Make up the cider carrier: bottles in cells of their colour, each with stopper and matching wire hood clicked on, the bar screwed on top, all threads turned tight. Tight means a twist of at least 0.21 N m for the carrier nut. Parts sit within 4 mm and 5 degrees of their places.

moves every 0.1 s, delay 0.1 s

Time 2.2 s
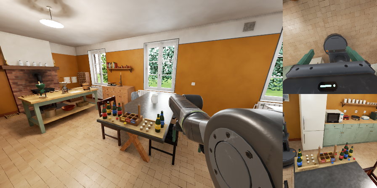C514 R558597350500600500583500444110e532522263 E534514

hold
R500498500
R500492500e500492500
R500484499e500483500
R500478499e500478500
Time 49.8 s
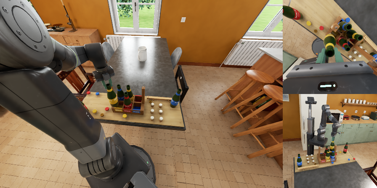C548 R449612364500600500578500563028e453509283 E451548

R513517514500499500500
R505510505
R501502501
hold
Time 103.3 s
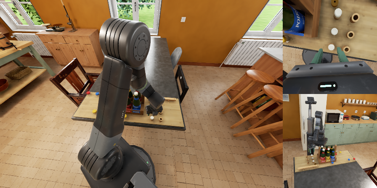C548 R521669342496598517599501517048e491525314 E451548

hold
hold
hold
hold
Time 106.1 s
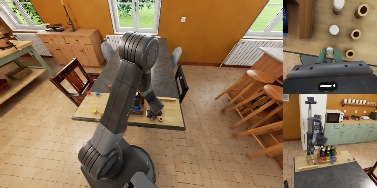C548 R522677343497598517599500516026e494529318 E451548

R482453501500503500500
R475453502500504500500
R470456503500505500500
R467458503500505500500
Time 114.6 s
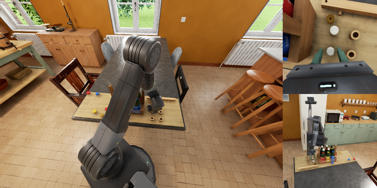C548 R523682360495594534599500516048e501537325 E451548

hold
R499500499
hold
hold
R499485500
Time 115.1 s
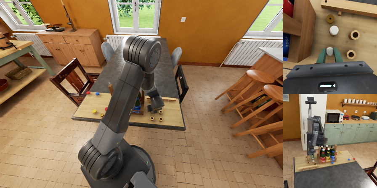C548 R523682360495594534599500516026e501537325 E451548

R498469499
R491459496
R484457493
R476459491
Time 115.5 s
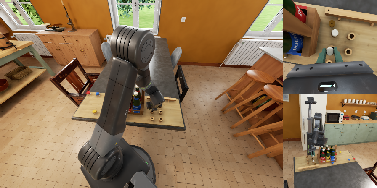C548 R521668359495594534599500516026e494529318 E451548

R469463488
R464466487
R462468487
R461469487500502501500
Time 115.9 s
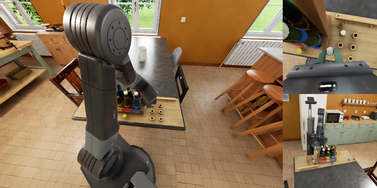C548 R505650353495594534599499516026e475515300 E451548

R461470488500504501500
R460471489500505500500
R459472491500506500500
R459472496500507500500
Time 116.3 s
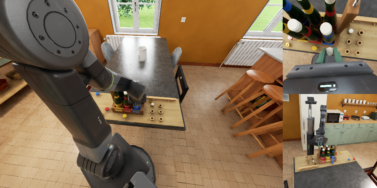C548 R491639349497594534600499510026e464509285 E451548

R459472501500508501500
R458474508500508501500
R459476515500507501500
R462479523500507501500
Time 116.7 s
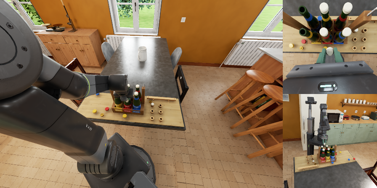C548 R473627351501594534600499499026e457507267 E451548

R464481529500507501500
R465485532500505501500
R468489531
R476498523
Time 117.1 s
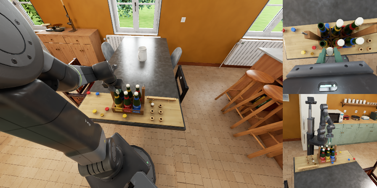C548 R455619364504594533600500490026e455507272 E451548

R485505514
R493505507
hold
hold
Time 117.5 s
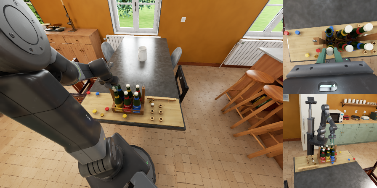C548 R451621368503594534600500490026e454508277 E451548

hold
hold
R500509499
R501518499
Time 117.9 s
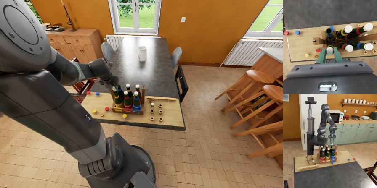C548 R451621369503594534600500490026e454508277 E451548

R501522499
R500520499
R500519499
R500516499
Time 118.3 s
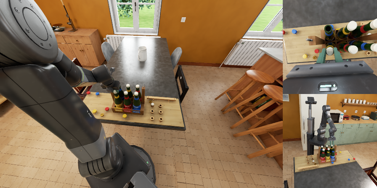C548 R452630369503594534600500491026e452509283 E451548

R500514498
hold
hold
R500505498
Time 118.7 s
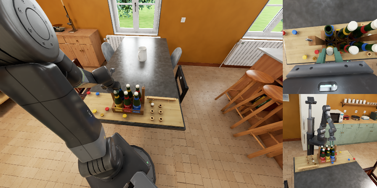C548 R451630369503593536600500491026e451509285 E451548

R500497498
R500496499
hold
hold
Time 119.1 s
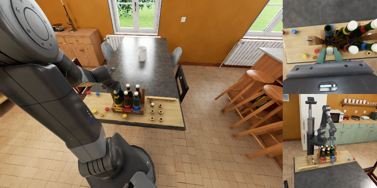C548 R452630368503594534600500490026e452509284 E451548

hold
hold
R500499498
R500501498500500500522
hold
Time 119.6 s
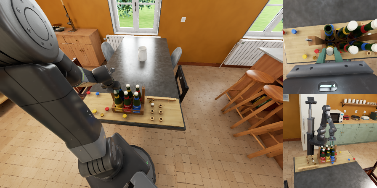C548 R452630368503594534600500490026e452509284 E451548

hold
hold
hold
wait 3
R501488498
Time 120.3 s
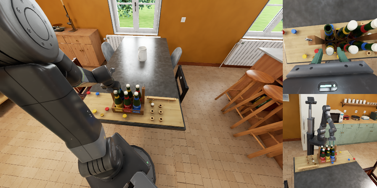C548 R452630368503594534600500490048e452509284 E451548

R505477494500499500500
R514479483500495500500
R523488473500491500500
R531497467499487500500
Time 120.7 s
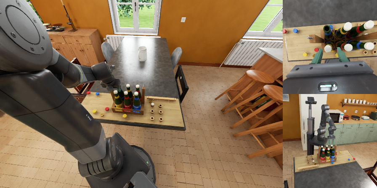C548 R455623365502594534600500494048e455508275 E451548

R537505466498484499500
R542512473498483499500
R545518481498483499500
R547522490498484499500
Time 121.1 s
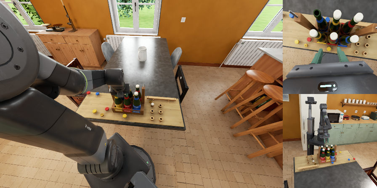C548 R473626351493595532598500520048e458507269 E451548

R547524496498484499500
R547526502498483499500
R546527506499483499500
R544528511499483498500
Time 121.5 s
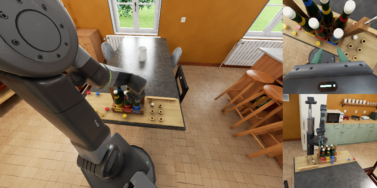C548 R491635350487595527591501541048e464509283 E451548

R542528515499483498500
R538528521499484498500
R534529525499484498500
R530529530499483498500
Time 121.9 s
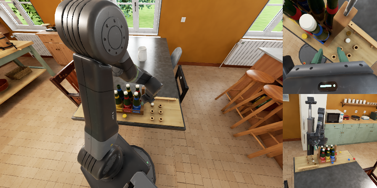C548 R509647356482596522578500563048e479517303 E451548

R526529534499484499500
R522532534499487499500
R519535529500491499500
R512533520
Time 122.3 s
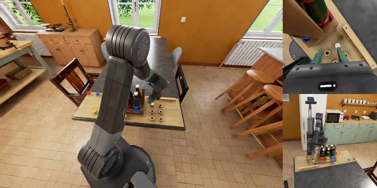C548 R521661371479596516561501579048e492531322 E451548

R506528511
R502515504500500499500
R500504500
hold
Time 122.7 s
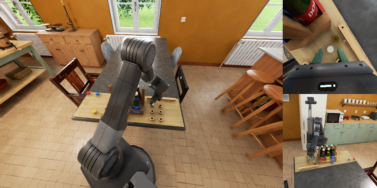C548 R525673377479597515558500582048e497540331 E451548

hold
R499509500
R499518500
R499520499
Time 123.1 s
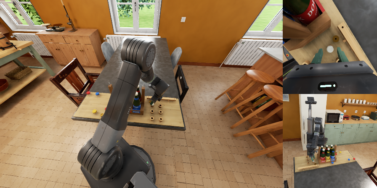C548 R525676377479597515558500581048e498543333 E451548

R499516499
R499510499
hold
hold
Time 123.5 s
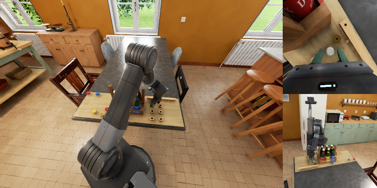C548 R525682377479597515558500581048e500546335 E451548

R499499499501500500466
hold
R500499500500500500500
hold
